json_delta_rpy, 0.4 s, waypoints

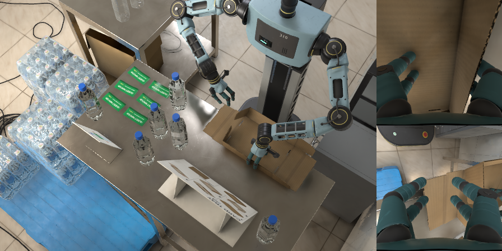R 300 -118 58, -1 49 -87, 3 87 49, 40, tips 18 -28 131, 19 28 131, -19 28 131, -19 -28 131. L 463 164 22, 10 0 -99, 99 -4 10, 76, tips 19 46 131, 19 -46 131, -19 -46 131, -19 46 131. Base. Camera 1236 438 1840, -35 -31 -88, -59 81 -5

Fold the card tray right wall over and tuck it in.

{"right": {"position": {"x": -0.4, "y": -10.9, "z": -15.2}, "rotation": {"roll": 2.3, "pitch": -1.3, "yaw": -0.5}, "index": {"index_x": 0.0, "index_y": 0.3, "index_z": 0.2}, "middle": {"middle_x": 0.0, "middle_y": -0.8, "middle_z": -0.1}, "ring": {"ring_x": 0.0, "ring_y": 0.5, "ring_z": -0.3}}, "left": {"position": {"x": -0.3, "y": 0.0, "z": -10.3}, "rotation": {"roll": 0.2, "pitch": -1.9, "yaw": 0.4}, "grip": 0.70, "thumb": {"thumb_x": 0.0, "thumb_y": -0.3, "thumb_z": 0.2}, "index": {"index_x": 0.0, "index_y": -3.9, "index_z": 0.5}, "middle": {"middle_x": 0.0, "middle_y": -0.2, "middle_z": 1.1}, "ring": {"ring_x": 0.0, "ring_y": -1.7, "ring_z": 0.1}}}
